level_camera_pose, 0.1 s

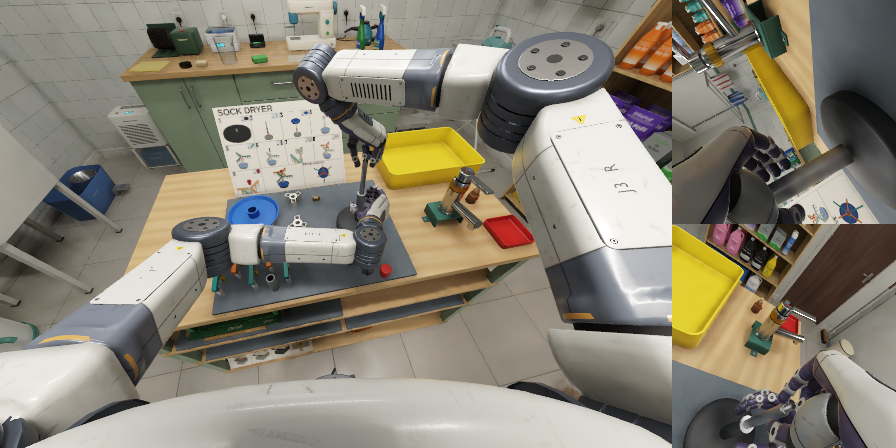R 73 341 472, 0 100 0, 100 0 -4, 11, tips 15 29 125, 15 65 126, 7 43 70, -10 40 62, -21 39 55. L 75 477 466, -45 28 85, -89 -7 -45, 40, tips 15 -19 124, 21 -75 126, 4 -75 125, -13 -75 122, -28 -76 110. Camera 597, 0 78 63, 100 0 0
R518585368500600500600500496011t500500500i500500500m500500500r500500500l500500500 L519619366455528585411493455040t500500500i500500500m500500500r500500500l500500500

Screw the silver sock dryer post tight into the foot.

R518585368500600500599500511011m500500501r500500502l500500502 L519619367455528585411493455041m500499500
